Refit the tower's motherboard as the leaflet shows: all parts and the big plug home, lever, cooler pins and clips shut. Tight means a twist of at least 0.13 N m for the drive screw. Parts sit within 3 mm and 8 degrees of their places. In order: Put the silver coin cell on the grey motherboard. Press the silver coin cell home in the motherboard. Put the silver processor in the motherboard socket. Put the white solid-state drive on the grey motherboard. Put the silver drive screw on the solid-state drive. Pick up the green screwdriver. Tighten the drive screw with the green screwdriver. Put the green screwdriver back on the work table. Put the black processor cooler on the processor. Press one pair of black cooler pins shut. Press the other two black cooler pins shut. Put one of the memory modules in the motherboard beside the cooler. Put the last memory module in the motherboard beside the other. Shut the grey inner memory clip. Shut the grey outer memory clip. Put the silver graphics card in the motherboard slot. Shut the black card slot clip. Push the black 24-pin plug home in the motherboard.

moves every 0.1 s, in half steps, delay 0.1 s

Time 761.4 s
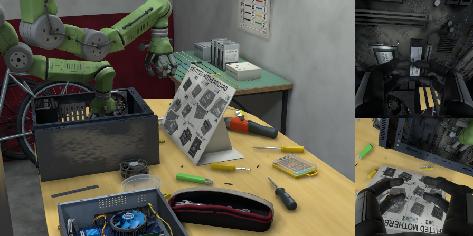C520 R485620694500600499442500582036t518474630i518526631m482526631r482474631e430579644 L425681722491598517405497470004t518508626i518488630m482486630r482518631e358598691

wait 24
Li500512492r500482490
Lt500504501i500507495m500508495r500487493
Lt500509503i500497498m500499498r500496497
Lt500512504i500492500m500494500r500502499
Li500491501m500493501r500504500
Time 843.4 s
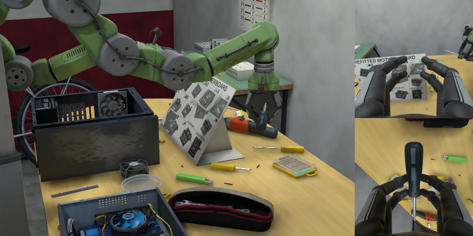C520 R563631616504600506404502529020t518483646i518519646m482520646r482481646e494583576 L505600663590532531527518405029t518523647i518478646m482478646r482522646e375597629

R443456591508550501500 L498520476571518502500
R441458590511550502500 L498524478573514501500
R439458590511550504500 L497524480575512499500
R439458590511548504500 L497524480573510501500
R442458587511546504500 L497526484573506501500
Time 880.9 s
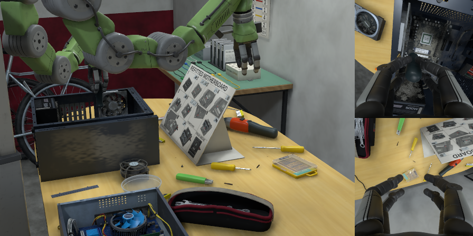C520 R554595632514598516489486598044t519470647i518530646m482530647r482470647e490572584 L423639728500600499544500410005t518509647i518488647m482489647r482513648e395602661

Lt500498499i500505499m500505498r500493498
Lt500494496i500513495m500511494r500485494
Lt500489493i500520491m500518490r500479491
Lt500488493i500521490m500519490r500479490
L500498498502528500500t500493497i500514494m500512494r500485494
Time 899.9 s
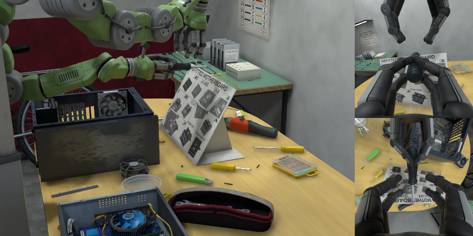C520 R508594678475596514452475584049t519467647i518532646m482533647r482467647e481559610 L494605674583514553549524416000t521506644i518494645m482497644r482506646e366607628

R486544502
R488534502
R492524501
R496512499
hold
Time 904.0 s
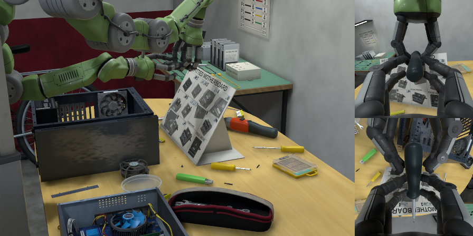C520 R505606680476596514452476585020t519482646i518519645m482519645r482481646e478566609 L494605674583514553549524416035t519527647i518476647m482475647r482526647e366607627

hold
L497498496
Lr500499500
hold
hold
L486496490
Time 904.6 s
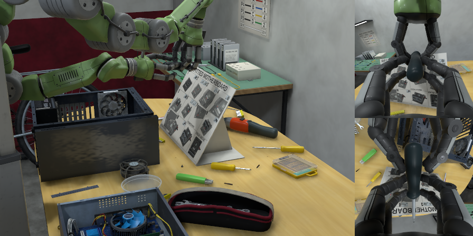C520 R505606680476596514452476585020t519482645i518519645m482519645r482481646e478566609 L494605674583514553549524416030t518523647i518477646m482477647r482523647e366607627

L463492476
L447490465
L442490459
L456492469
L479494485
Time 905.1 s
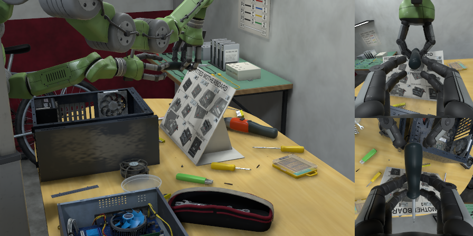C520 R505606679476596514452476585020t519482645i518519645m482519645r482481646e478566609 L484604668583514553549524416030t518523647i518477646m482477647r482523647e355604628

hold
hold
hold
hold
hold
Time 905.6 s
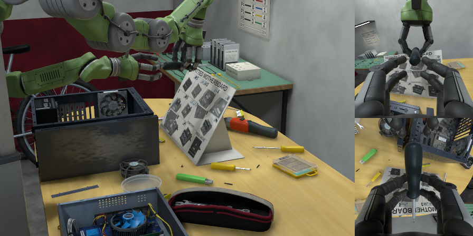C520 R505606680476596513452476585020t519482645i518519645m482519645r482481646e478566609 L482603666583514553549524416030t518523647i518477646m482477647r482523647e353604629

hold
hold
hold
hold
hold
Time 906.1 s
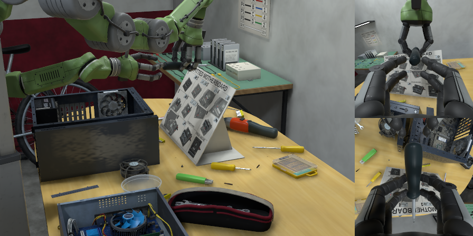C520 R505606680476596514452476585020t519482645i518519645m482519645r482481646e478566609 L482603666583514553549524416030t518523647i518477646m482477647r482523647e353604629

L499500496
hold
L499500496
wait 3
R529506458501486496500 L487482508481498507500
R561516420505470491500 L475466521460494513500
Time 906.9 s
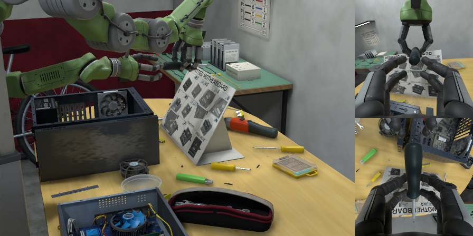C520 R506606679476596513451476584020t519482645i518519645m482519645r482481646e478566609 L482603667583516553549523416030t518523647i518477646m482477647r482523647e353604629

R573522406504464489500 L474458527450490517500
R575520404502464489500 L482456534449488521500
R575520406502466489500 L493454550443482524500
R574522410502466489500 L503454566438478527500
R570522413500466490500t499525488i501465481m501465482r501535481 L511452577436474527500
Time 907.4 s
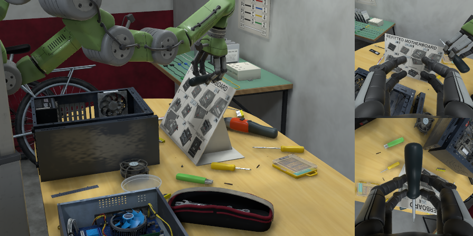C520 R526612654482598511425479563020t519482645i518519645m482519645r482481646e484571596 L477593678570555545559491419030t518523647i518477646m482477647r482523647e367599625

R567522417498466490500 L518452580440470529500
R562518422498468490500e513500481 L521456572446468530500e643418597
R554516428499472492500 L523464561455468530500
R551514432501474492500 L528470554458468530500
R549514433501474492500 L534482545463468531500
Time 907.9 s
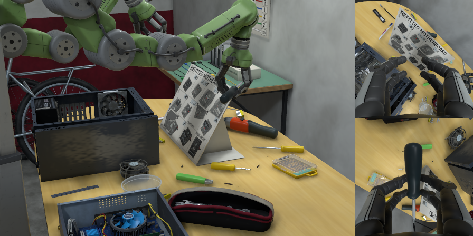C520 R544618633488599506408486538020t518482646i518519645m482519645r482481646e489573586 L483583698541588524582476448030t518523647i518477646m482477647r482523647e405580646

R549512433499476492500 L541492539467468532500
R548514437497476494500 L547498536471470531500
R545512443499478494500 L551502538479474528500
R541510446499480494500 L555506537484476523500
R539510446497480494500e512498490 L555506533487476520500e577426547
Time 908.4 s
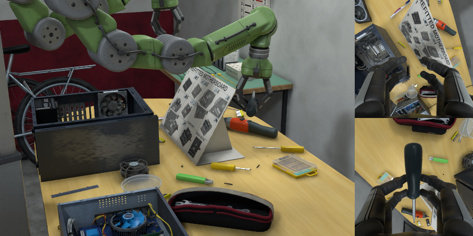C520 R558622616492600504402492516020t518482646i518519645m482519645r482481646e494573579 L495582709509599505597492479030t518523647i518477646m482477647r482523647e429553663

R547512435497474492500 L534502520492484514500e552448531
R559516419499468492500
R565518409499466492500 L497504496
R565516409497466492500
R544512438497476492500
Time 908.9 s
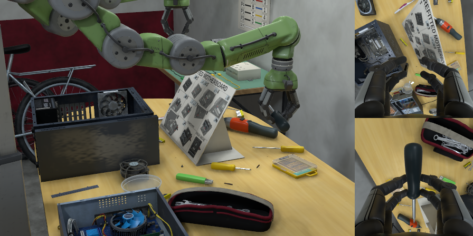C520 R574627596497600501401497488020t518482646i518519645m482519645r482481646e501571571 L501582713500600500599500488030t518523647i518477646m482477647r482523647e439542670

R516504477
R500498500
hold
hold
hold
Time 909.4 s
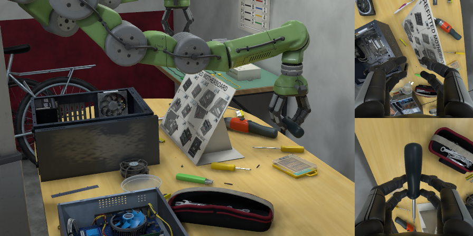C520 R578629590500600500402500481020t518482646i518519645m482519645r482481646e504570568 L501582713501600500599499488030t518523647i518477646m482477647r482523647e439542670

L493498497
R494498499 L492498499
R494498501
hold
hold
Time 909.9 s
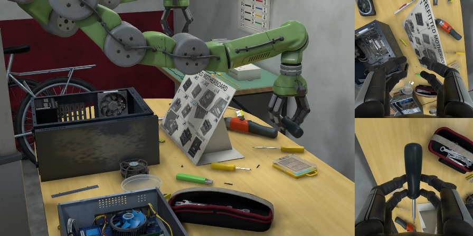C520 R578629590500600500402500481020t518482646i518519645m482519645r482481646e503570568 L500582713501600500599499488030t518523647i518477646m482477647r482523647e439542670

L496498499
hold
R496502499 L495504497
R496512499e505500503 L495514497e507516503
R496522499e505506503 L496524499e507524503
R496518501e505510503 L496522501e505518503
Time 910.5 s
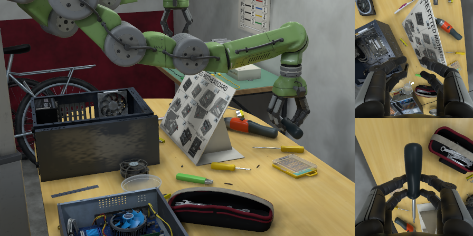C520 R578630590500600500402500481020t518482646i518519645m482519645r482481646e503571568 L500583713501600500599499488030t518523647i518477646m482477647r482523647e439544670

R496512501e505510503 L496514501e505512503
R496508499e507508503 L496510499e507512503
R496510499e507508503 L496510499e507514503
R496510499e507510503 L496512499e507514503
R496512499e507510503 L496514499e505514503
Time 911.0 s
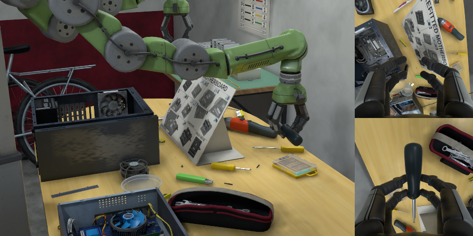C520 R578635591500600500402500481020t518482646i518519645m482519645r482481646e503574568 L500588713501600500599500488030t518523647i518477646m482477647r482523647e439548670

R496510499e507508503 L496512499e505512503
R496508499e507506503 L496510499e505510503
R496506499e507506503 L496508499e507508503
R496506499e507506503 L496508499e507508503
R496508499e507506503 L496508499e507510503
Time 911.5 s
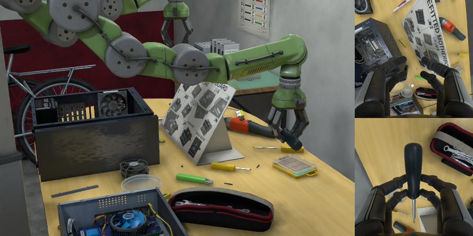C520 R578638590500600500402500481020t518482646i518519645m482519645r482481646e503578568 L500592713501600500599499488030t518523647i518477646m482477647r482523647e439552670

R496506501e507506503 L496508499e507510503
R496508501e507508503 L496512499e505512503
R498510498e507508503 L496512499e505512503
R496512499i500464480e507508503 L496512499e507512503
R496506499e507506503 L496508499e507510503
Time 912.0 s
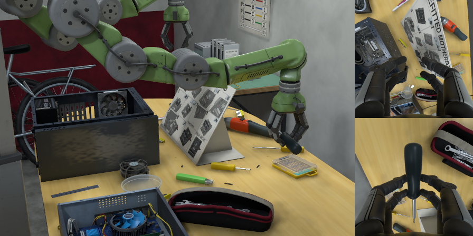C520 R578642591500600500402500481020t518482646i518519645m482519645r482481646e503581568 L500595713501600500599499488030t518523647i518477646m482477647r482523647e439555670

R496506499e507506503 L496508499e507510503
R496506499e507506503 L496508499e507508503
R496508499e507506503 L496510499e505510503
R496506501e507506503 L496508501e507508503
R496508501e507506503 L496510501e507510503
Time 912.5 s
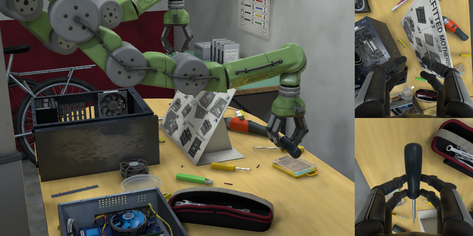C520 R578645590500600500402500481020t518482646i518519645m482519645r482481646e503584568 L500598713501600500599499488030t518523647i518477646m482477647r482523647e439558670

R496506499e507506503 L496508499e507510503
R496508499e507506503 L496510499e505510503
R498506498e507506503 L496508499e507508503
R496508499e507506503 L496508499e507510503
R496506499e507506503 L496508499e507510503
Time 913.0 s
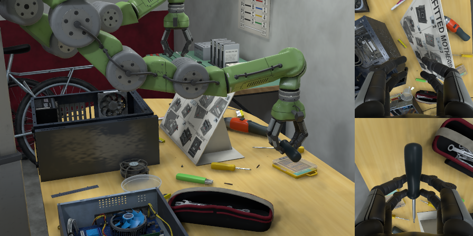C520 R578647591500600500402500481020t518482646i518519645m482519645r482481646e503587568 L500601713500600500599500488030t518523647i518477646m482477647r482523647e439561670

R496508501e507506503 L496510499e505510503
R496508501e507506503 L496508499e507510503
R496508499e507506503 L496510499e507510503
R496506499e507506503 L498508498e507510503
R496508499e507506503 L496510499e507510503
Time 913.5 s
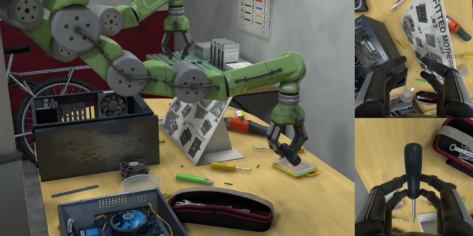C520 R578650591500600500402500481020t518482646i518519645m482519645r482481646e503590568 L500604713501600500599499488030t518523647i518477646m482477647r482523647e439564670

R496508499e507506503 L496508499e505508503
R496506499e507506503 L496508499e505508503
R498506498e507506503 L496510499e507510503
R498506500e507506503 L496508499e507510503
R496508501e507508503 L496510499e507512503
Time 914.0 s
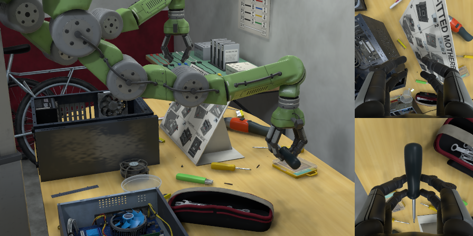C520 R578653590500600500402500481020t518482646i518519645m482519645r482481646e503592568 L500607713501600500599499488030t518523647i518477646m482477647r482523647e439566670

R496510499e505508503 L496512501e505512503
R496508499e505506503 L496510499e505510503
R496506499e507504503 L496506499e507508503
R496508499e507506503 L496508499e507510503
R496506499e507506503 L496508499e507510503
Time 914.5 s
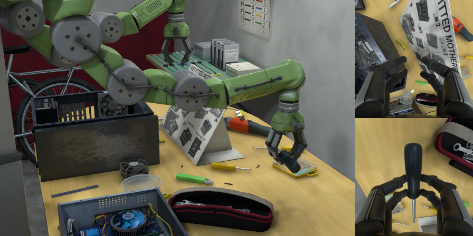C520 R578656591500600500402500481020t518482646i518519645m482519645r482481646e503595568 L500610713501600500599500488030t518523647i518477646m482477647r482523647e439569670

R496508501e507506503 L498510498e505510503
R498506500e507506503 L498508498e505508503
R496508499e507508503 L496510499e505510503
R496506499e505506503 L496508499e505510503
R496506499e505504503 L496506499e505508503
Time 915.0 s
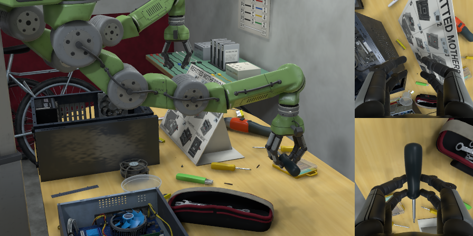C520 R578659591500600500402500481020t518482646i518519645m482519645r482481646e503598568 L500613713501600500599499488030t518523647i518477646m482477647r482523647e439572670

R496504499e507504503 L496506499e505506503
R496506499e507504503 L496508501e505508503
R498506498e507504503 L496508501e505508503
R498504500e507504503 L496506499e505508503
R496506501e505506503 L496508499e505510503
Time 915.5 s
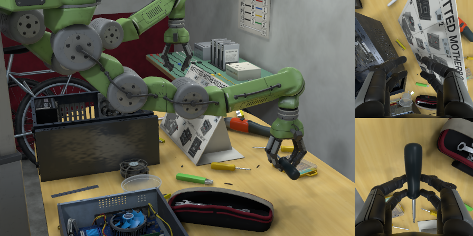C520 R578661590500600500402500481020t518482646i518519645m482519645r482481646e503601568 L500615713501600500599499488030t518523647i518477646m482477647r482523647e439575670

R496506499e505506503 L498508498e507510503
R496508499e505506503 L496510499e507510503
R496506499e507506503 L496508499e505508503
R496508499e507506503 L496508499e505508503
R498506498e507504503 L496506499e505508503
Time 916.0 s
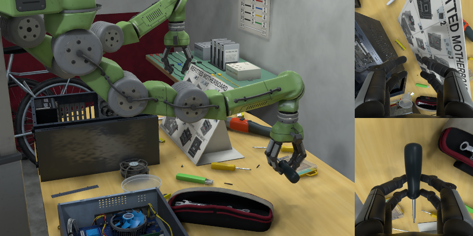C520 R578664591500600500402500481020t518482646i518519645m482519645r482481646e503603568 L500618713500600500599500488030t518523647i518477646m482477647r482523647e439577670

R496506501e507504503 L496508499e505510503
R496504501e505504503 L498508498e507508503
R496504499e505504503 L496506499e507506503
R498506498e507504503 L496506499e505508503
R496508499e507506503 L496510501e505510503
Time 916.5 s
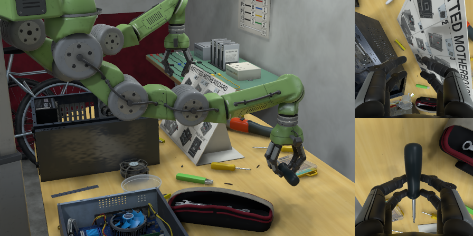C520 R578666591500600500402500481020t518482646i518519645m482519645r482481646e503606568 L500620713500600500599500488030t518523647i518477646m482477647r482523647e439580670

R496506499e505506503 L496508501e505508503
R496504501e505504503 L496506499e505508503
R496504501e507504503 L498506498e505508503
R496506499e507504503 L498508498e507508503
R498504498e507504503 L496506499e505506503
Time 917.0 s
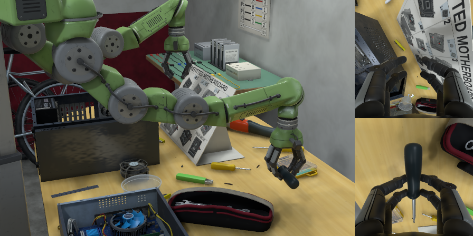C520 R578669591500600500402500481020t518482646i518519645m482519645r482481646e503608568 L500622713501600500599499488030t518523647i518477646m482477647r482523647e439582670

R498504498e507504503 L496506499e505508503
R496506499e505506503 L496508499e505510503
R496508499e505506503 L496508499e505508503
R496506501e507504503 L496508499e505508503
R498502500e507502503 Le507506503
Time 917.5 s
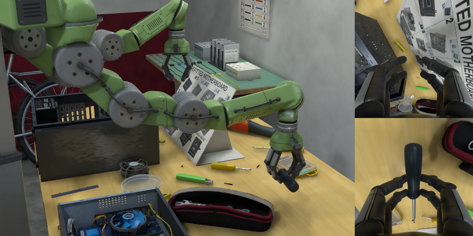C520 R578671590500600500402500481020t518482646i518519645m482519645r482481646e503610568 L500625713501600500599499488030t518523647i518477646m482477647r482523647e439584670

R498504498e507504503 L498506498e507508503
R496506499e505506503 L498508498e505508503
R496506499e505506503 L496508499e505508503
R496506499e505504503 L496506501e505508503
R496504499e505502503 L496504501e505506503
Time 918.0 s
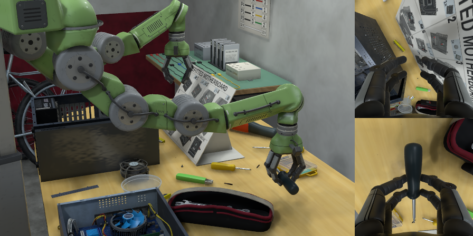C520 R578673591500600500402500481020t518482646i518519645m482519645r482481646e503613568 L500627713501600500599499488030t518523647i518477646m482477647r482523647e439587670

R496502501e507502503 L496504499e505504503
R498502500e507504503 L496506499e505506503
R498506498e507506503 L496508499e505510503
R496508499e505506503 L498508498e505510503
R496506499e505504503 L498506498e505508503
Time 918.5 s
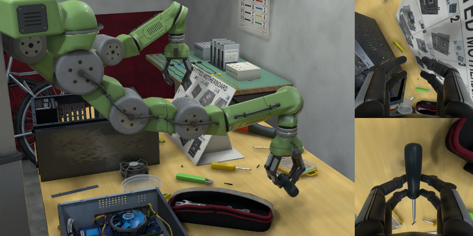C520 R578675591500600500402500481020t518482646i518519645m482519645r482481646e504615568 L500629713501600500599499488030t518523647i518477646m482477647r482523647e439589670

Re505502503 L496502499e505504503
Re506500501 Le505502503
Re505500503 Le505500503
hold
Re506498501 Le507500503
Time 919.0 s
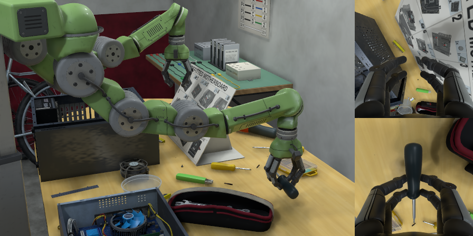C520 R578676590500600500402500481020t518482646i518519645m482519645r482481646e503616568 L500630713501600500599499488030t518523647i518477646m482477647r482523647e439590670

Rt500524489i500464479
hold
R496500501
R498514500
R498526500
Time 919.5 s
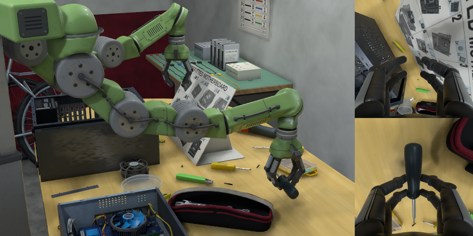C520 R578677591500600500402500481020t519482646i518518645m482519645r482481646e503617568 L500630713501600500599499488030t518523647i518477646m482477647r482523647e439590670

R498530498
R496528499
R498520498
R498514500
R496512501
